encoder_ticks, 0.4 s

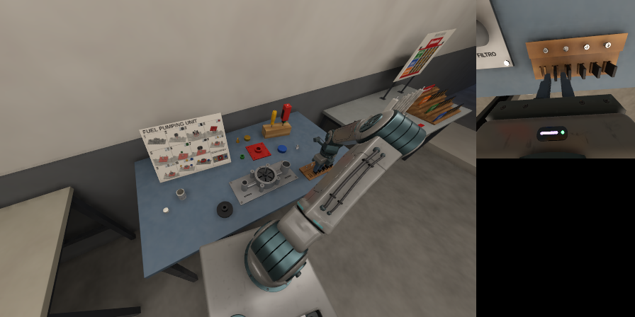R joints 72 52 27 92 -30 44 -42, 389 -455 57, 0 0 -100, 17 -99 0, 19. Torso joints 600. Base. Camera -1 127 759, 63 -19 -75, -29 -96 0
2872,2634,2353,3095,1702,2548,1575,19,600,0,0,2048

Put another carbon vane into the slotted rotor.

2868,2645,2346,3096,1698,2535,1577,19,600,0,0,2048
